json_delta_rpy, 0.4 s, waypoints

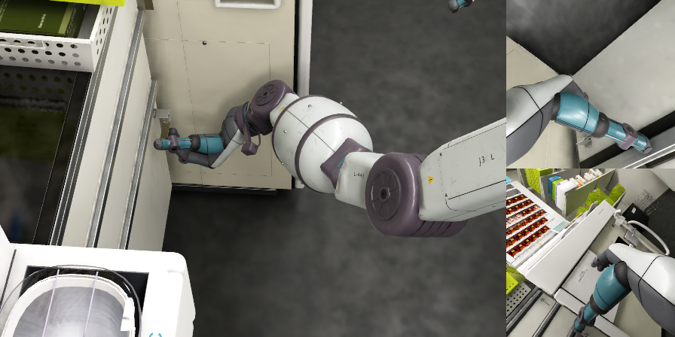R 640 -94 645, 44 90 -3, 89 -44 10, 119, tips 21 -14 152, 30 130 154, 6 130 155. L 870 377 348, 78 63 0, 0 0 100, 50, tips 91 23 132, 29 -45 133, 7 -51 136. Camera -15 862 1666, 45 -35 -82, -65 -76 -3

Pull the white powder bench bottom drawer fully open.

{"right": {"position": {"x": 0.0, "y": -0.1, "z": 0.1}}, "left": {"position": {"x": 19.9, "y": 20.1, "z": 12.5}, "rotation": {"roll": -0.2, "pitch": 0.2, "yaw": 0.0}, "grip": 0.38, "thumb": {"thumb_x": 21.8, "thumb_y": -5.8, "thumb_z": -13.9}, "index": {"index_x": 0.0, "index_y": -0.3, "index_z": 0.6}, "middle": {"middle_x": 0.4, "middle_y": 0.0, "middle_z": -0.4}}}
